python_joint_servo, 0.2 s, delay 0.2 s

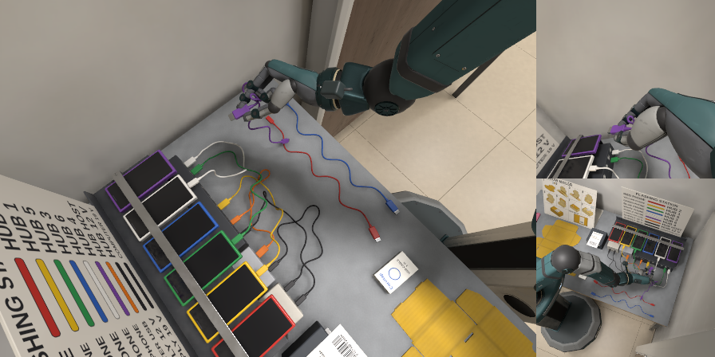R joints -33 43 118 -49 72, 560 374 285, 24 84 -48, 96 -27 0, 2, tips 13 33 124, 17 55 126, 6 45 63. Torso joints 815. Base. Camera 311 502 719, 27 -16 -95, -64 -77 -5
arm.servo_j([-0.583, 0.758, 2.067, -0.857, 1.250])
arm.gripper.move(0.002)
arm.move_thumb(0.013, 0.033, 0.124)
arm.move_index(0.017, 0.055, 0.126)
arm.move_middle(0.006, 0.045, 0.063)
torso.move(0.815)
base.move(0.000, 0.000, 0.000)

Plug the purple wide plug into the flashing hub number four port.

arm.servo_j([-0.603, 0.527, 2.191, -0.758, 1.260])
arm.gripper.move(0.000)
arm.move_thumb(0.016, 0.044, 0.121)
arm.move_index(0.018, 0.043, 0.122)
